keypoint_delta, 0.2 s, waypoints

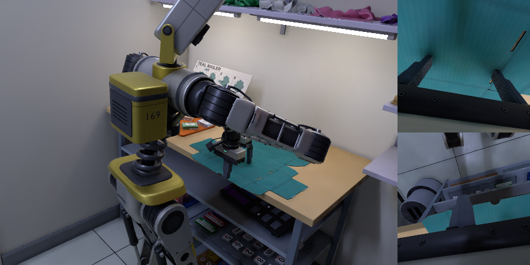R 149 617 1039, 0 100 0, -68 0 74, 0. L 221 644 1258, 15 98 14, -68 0 74, 110. Base. Camera 660, 3 40 92, 100 -8 0

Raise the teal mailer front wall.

R500500501504500496498500502 L495515499489500499495502492 B500500500
